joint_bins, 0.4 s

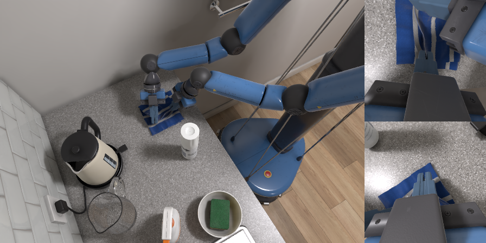R joints 15 23 68 40 -83 -84, 626 -210 53, 30 59 -75, 91 -40 5, 3. L joints -48 30 62 -10 -67 47, 528 -226 51, 40 -21 -89, -9 -98 18, 3. Torso joints 816. Camera 727 248 971, -19 -39 -90, -88 48 -2

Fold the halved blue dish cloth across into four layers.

117 131 115 128 143 129 16 138 119 134 132 132 118 12 128
